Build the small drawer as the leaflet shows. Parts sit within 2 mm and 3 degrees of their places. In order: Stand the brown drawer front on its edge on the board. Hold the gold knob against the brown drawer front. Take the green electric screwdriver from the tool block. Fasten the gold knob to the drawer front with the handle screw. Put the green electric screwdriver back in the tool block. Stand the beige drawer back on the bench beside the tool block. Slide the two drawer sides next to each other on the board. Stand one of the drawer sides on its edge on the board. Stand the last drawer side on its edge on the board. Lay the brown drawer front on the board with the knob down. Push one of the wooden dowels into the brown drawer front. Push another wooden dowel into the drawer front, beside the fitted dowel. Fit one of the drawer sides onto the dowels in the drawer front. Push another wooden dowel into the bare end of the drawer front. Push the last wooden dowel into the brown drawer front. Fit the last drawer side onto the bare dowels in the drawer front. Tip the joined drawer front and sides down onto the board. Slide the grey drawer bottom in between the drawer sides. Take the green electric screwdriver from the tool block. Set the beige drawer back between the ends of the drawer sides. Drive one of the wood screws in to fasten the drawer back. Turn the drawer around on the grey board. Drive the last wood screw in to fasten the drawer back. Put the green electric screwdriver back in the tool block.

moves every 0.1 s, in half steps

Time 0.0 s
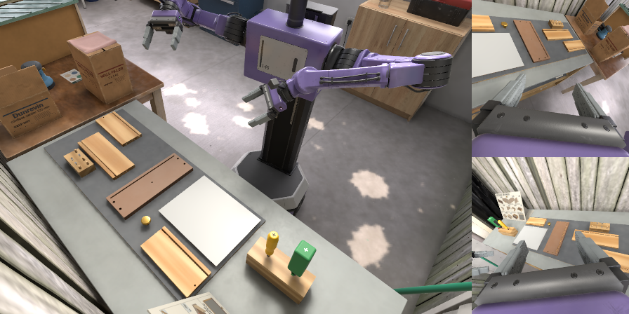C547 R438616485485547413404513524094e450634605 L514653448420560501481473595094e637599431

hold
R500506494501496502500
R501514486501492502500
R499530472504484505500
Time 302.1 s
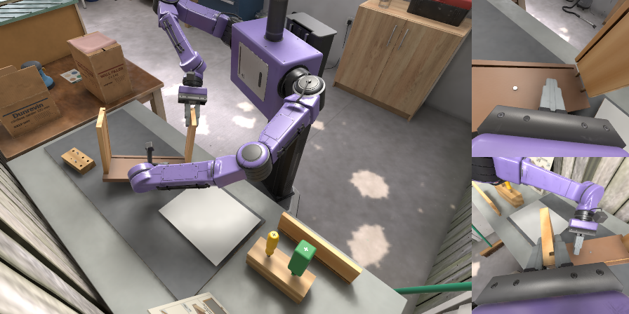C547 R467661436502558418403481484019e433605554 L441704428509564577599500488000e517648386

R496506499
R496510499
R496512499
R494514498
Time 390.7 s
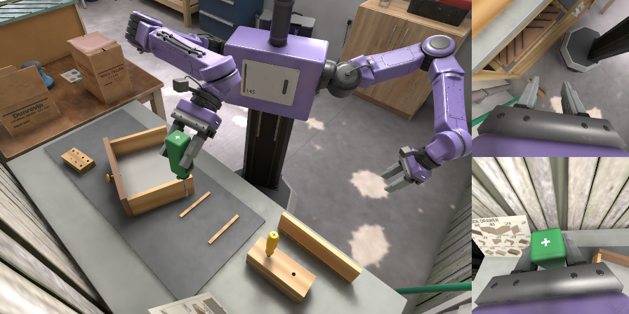C547 R464618360453557433418500558046e435591461 L625681392458591507517500598045e663606467

L498498501 B502500417
B502500418
L500500500 B501500421
B501500425
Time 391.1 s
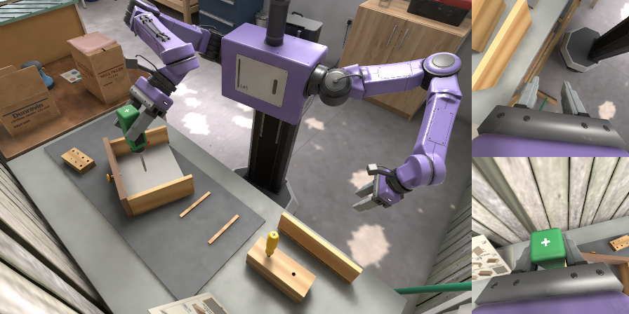C547 R432618383438557446435500576046e429591487 L596681375461591517541500591045e651606438

B501500430
B501500436
R503498500 B501500442
B501500449
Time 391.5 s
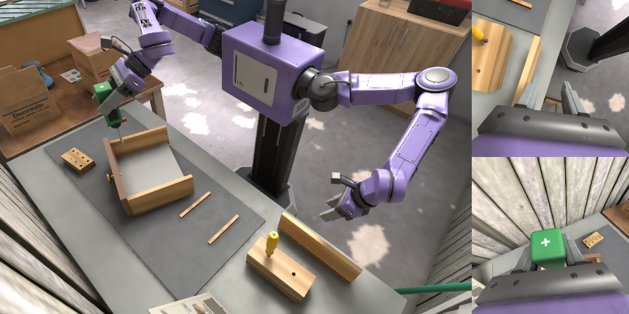C547 R411618406429557459450500587046e428591509 L571681366466591524557500582045e637606418

B501500456
B501500465
L503500502 B501500474
R503498499 L504500500 B501500483
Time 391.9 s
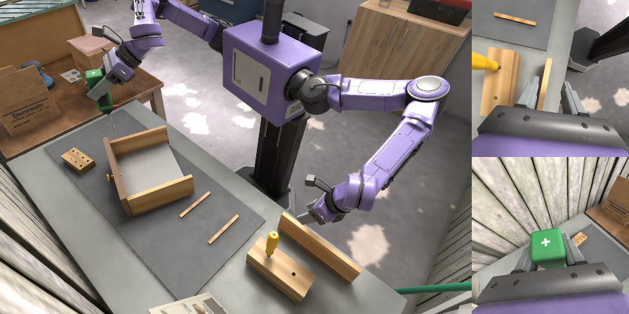C547 R402618421425557467460500592046e430591521 L555681364468591528566500575045e627606408

R504498498 B500500491
hold
hold
L502498501
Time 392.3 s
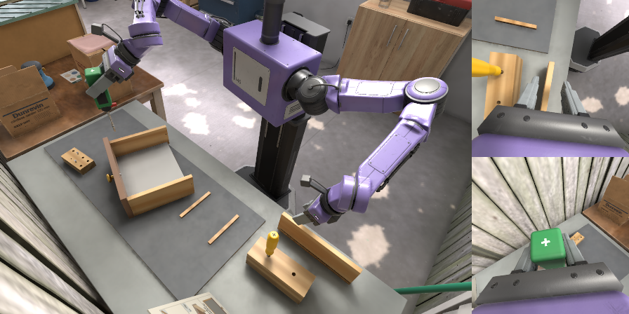C547 R401618423424557469462500592046e430591523 L554681364469591528567500574045e626606407

hold
hold
hold
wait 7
R491506504500498500500 L499514502
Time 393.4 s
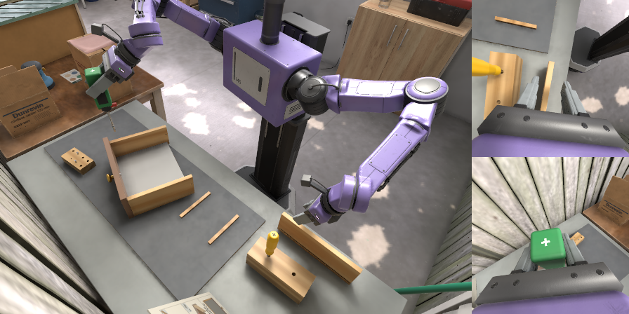C547 R401618422424557469462500592046e430591523 L554681364469591528567500574045e626606407

R476518505500496500500 L496528503
R454536508500492500500 L490548506
R436552508500490500500 L485560510500502500500
R422564511500488500500 L480566514e492512477
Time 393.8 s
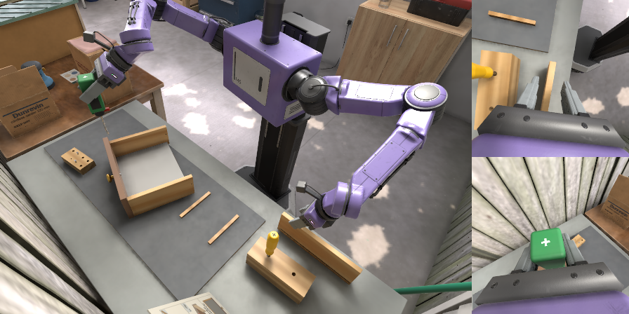C547 R394623423425557466458500591046e427595526 L552689364469591529567500574045e625608404

R417568513500486500500 L480562519
R415568512500484500500 L480556519
R415568512500484500500 L483550518
R415568512500486500500 L488538514
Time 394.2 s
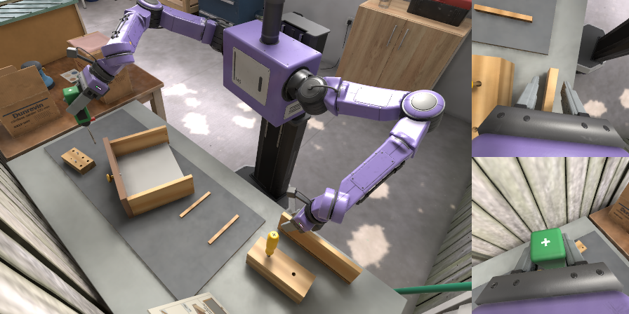C547 R378636425429557459450500587046e422606532 L549699368469591529568500573045e623611400

R415570512500486500500 L492528509
R415570512500486500500 L495514504
R414568514500486500500 L499506502500500500460
R419564514499486502500 L500500500500500500460
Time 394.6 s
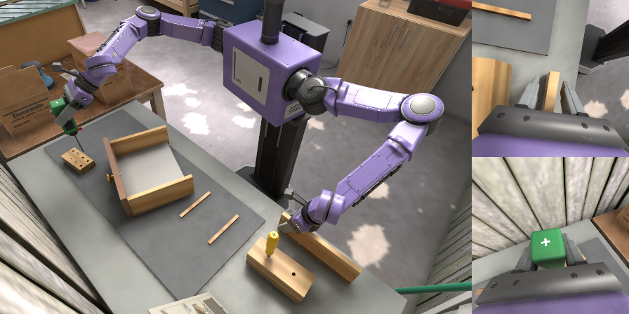C547 R360651428434558452442500581046e419615535 L547703369469591529568500573027e623612398

R424560512499486502500 L502498501500500500460
R440546510499488502500 L502498501500500500481
R458532506500492500500
R480514503
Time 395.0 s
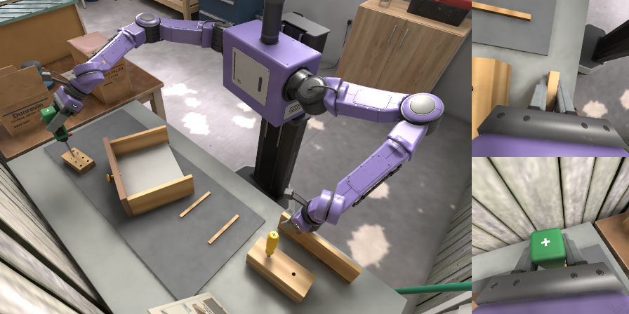C547 R349660429437557448436500577046e418621535 L547703369469591529568500573019e623612398

hold
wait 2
L500500500
hold
R501502503
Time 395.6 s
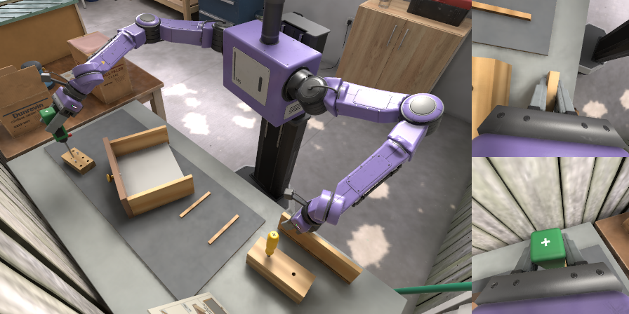C547 R349660429437557448436500577046e418622534 L548703369469591529568500574019e623613398

R502506501
R499512502
R500516500
R500516500
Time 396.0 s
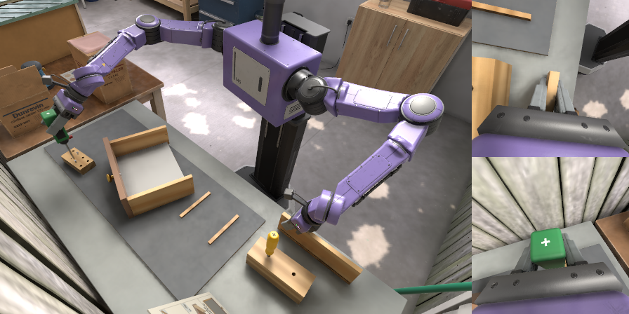C547 R349663429437557448436500577046e418623534 L548703369469591529568500573019e623613398

R502514501
R502510501
R501506503
hold
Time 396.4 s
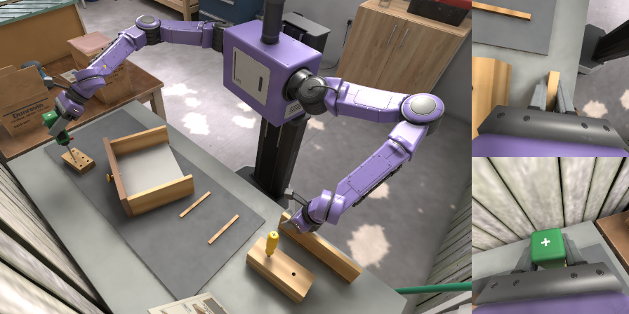C547 R349664429437557448436500577046e418624534 L548703369469591529568500573019e623613398

hold
hold
hold
hold
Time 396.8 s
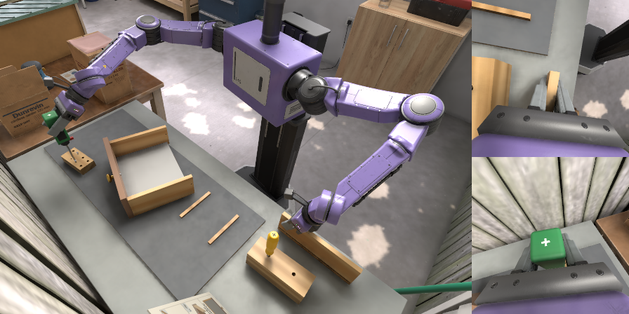C547 R349664429437557448436500577046e418624534 L548703369469591529568500573019e623613398

hold
hold
R502502501
R503502504
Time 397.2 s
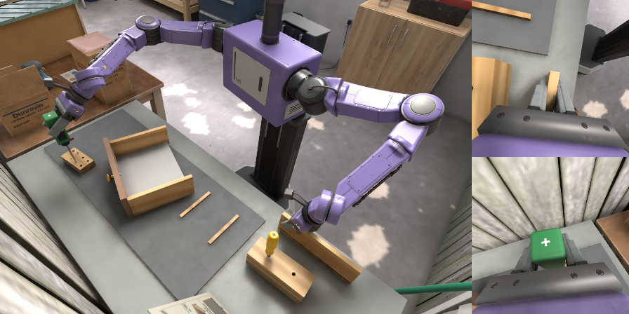C547 R349665429437557448436500577046e418624534 L548703369469591529568500574019e623613398

R502502505
hold
R496502503501500498500
R495502502
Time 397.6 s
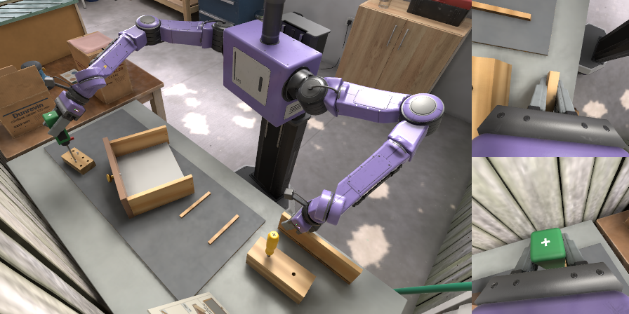C547 R349665430437557447436501577046e418624535 L548703369469591529568500574019e623613398

R495502497
R496502495
R498502495
R500502496
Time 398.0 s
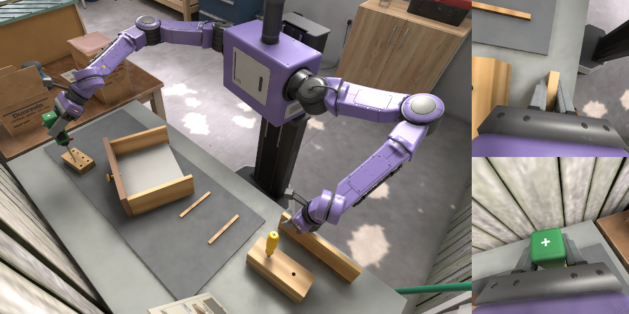C547 R349665429437557448436501577046e418624534 L548703369469591529568500574019e623613398

R505502496
R505502498
R506502501
R504502505
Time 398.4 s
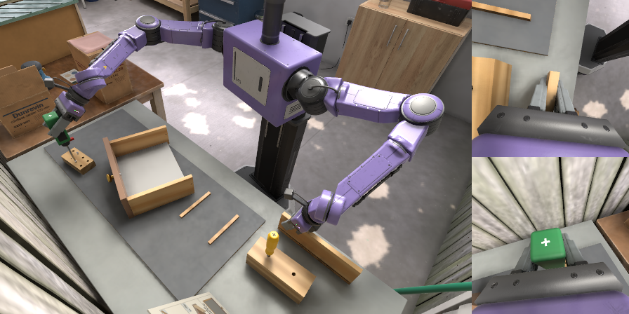C547 R349665429437557448436500577046e418624534 L548703369469591529568500573019e623613398

R502502505
R500502504
R497502501
R497502498
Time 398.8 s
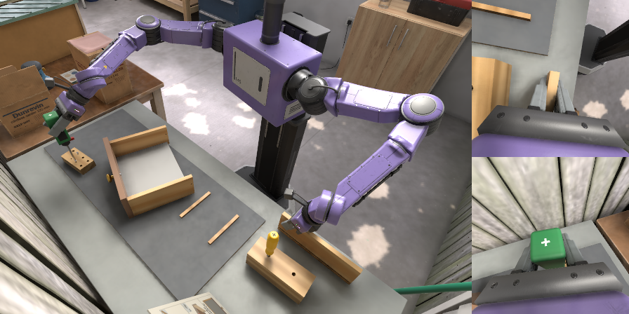C547 R349665429437557447436500577046e418624535 L548703369469590529568500573019e623613398

hold
hold
hold
hold
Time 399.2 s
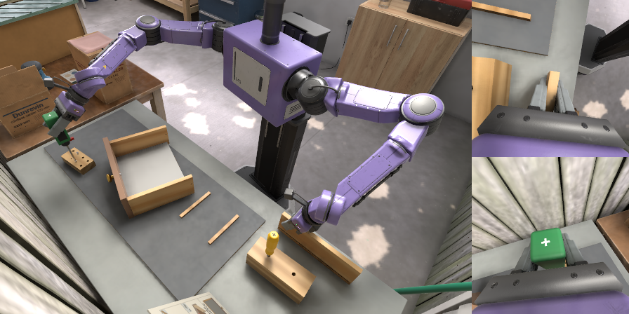C547 R349665429437557447436501577046e418624534 L548703369469590529568500573019e623613398

hold
hold
hold
hold
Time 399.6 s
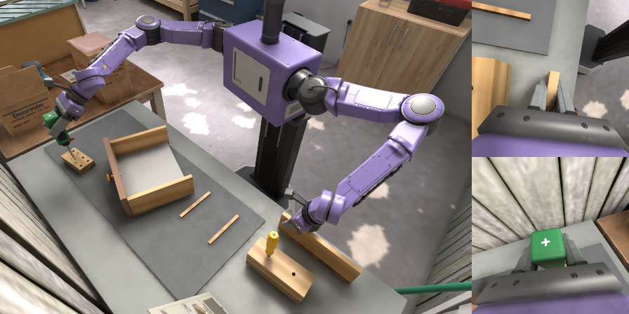C547 R349665429437557447436500577046e418624534 L548703369469590529568500573019e623613398

hold
hold
hold
hold
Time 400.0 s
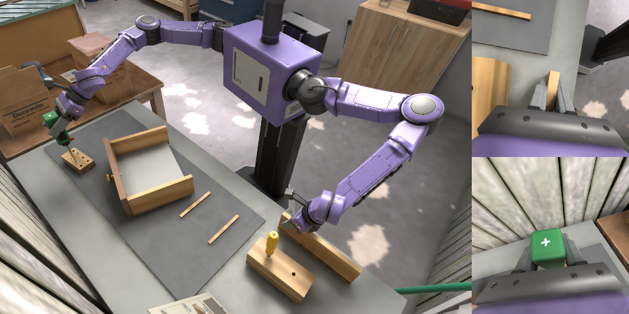C547 R349665429437557447436500577046e418624534 L548703369469590529568500573019e623613398

hold
hold
hold
hold
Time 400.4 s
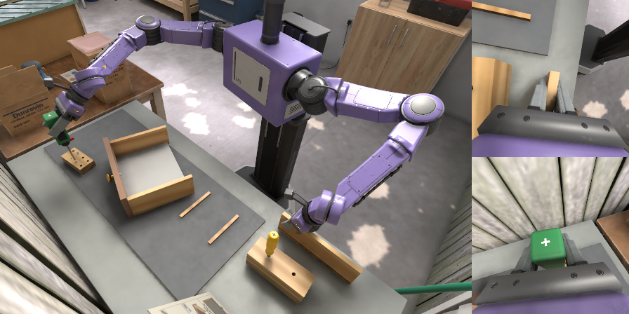C547 R349665429437557447436500577046e418624534 L548703369469590529568500573019e623613398

hold
hold
hold
hold
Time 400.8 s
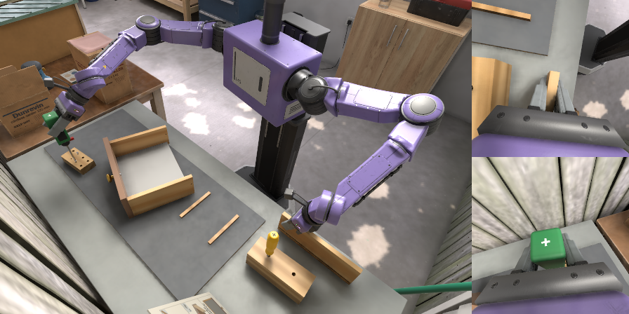C547 R349665429437557447436500577046e418624534 L548703369469590529568500573019e623613398

hold
hold
hold
hold
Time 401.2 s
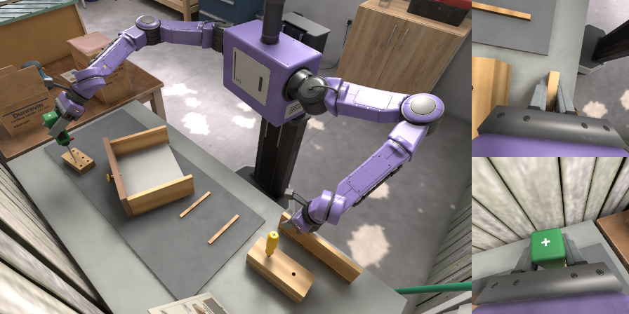C547 R349665429437557447436500577046e418624534 L548703369469590529568500573019e623613398

hold
hold
hold
hold
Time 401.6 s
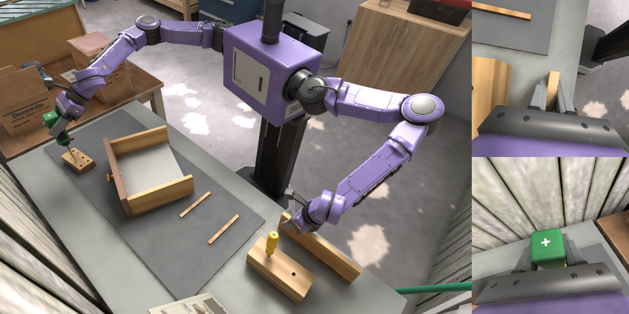C547 R349665429437557447436500577046e418624534 L548703369469590529568500573019e623613398

hold
hold
hold
hold
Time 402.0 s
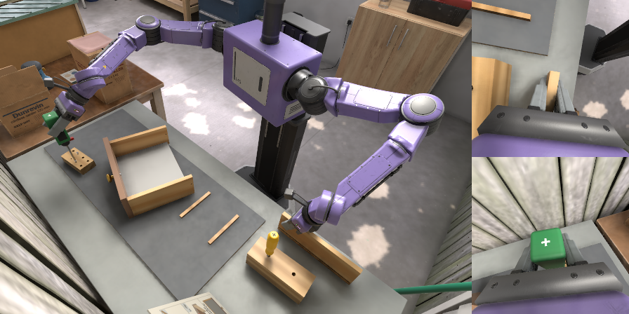C547 R349665429437557447436500577046e418624534 L548703369469590529568500573019e623613398

hold
hold
hold
hold
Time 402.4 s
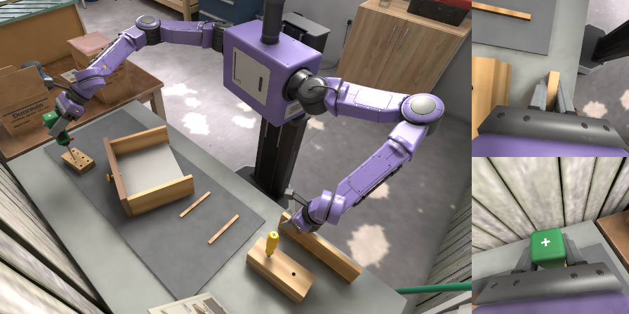C547 R349665429437557447436500577046e418624534 L548703369469590529568500573019e623613398

hold
hold
hold
hold
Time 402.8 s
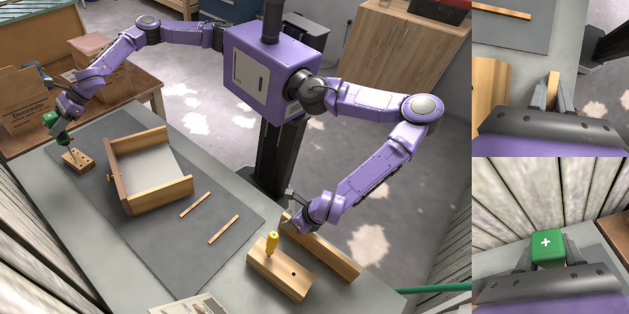C547 R349665429437557447436500577046e418624534 L548703369469590529568500573019e623613398

hold
hold
hold
hold
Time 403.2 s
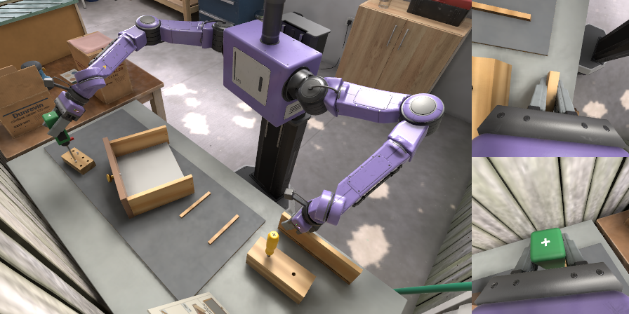C547 R349665429437557447436500577046e418624534 L548703369469590529568500573019e623613398

hold
hold
hold
hold
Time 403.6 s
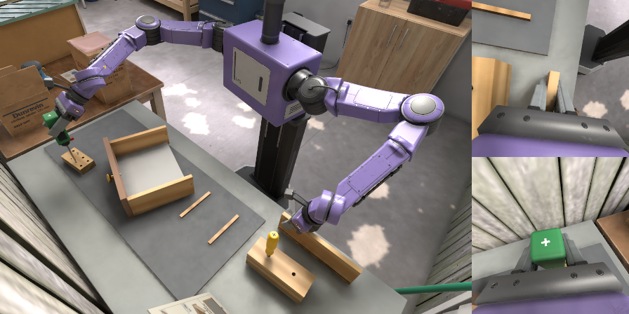C547 R349665429437557447436500577046e418624534 L548703369469590529568500573019e623613398

hold
hold
hold
hold
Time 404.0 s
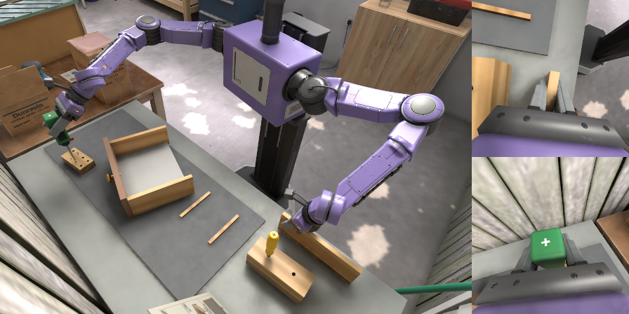C547 R349665429437557447436500577046e418624534 L548703369469590529568500573019e623613398

hold
hold
hold
hold
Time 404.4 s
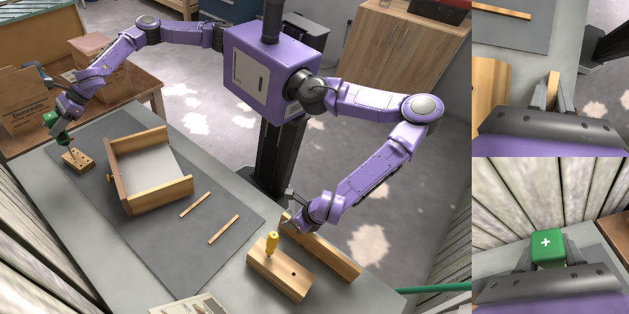C547 R349665429437557447436500577046e418624534 L548703369469590529568500573019e623613398

hold
hold
hold
hold
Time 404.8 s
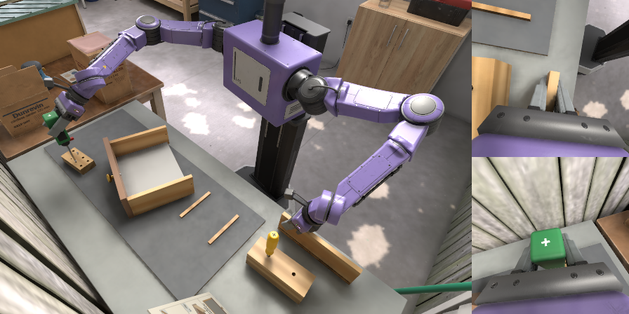C547 R349665429437557447436500577046e418624534 L548703369469590529568500573019e623613398

hold
hold
hold
hold
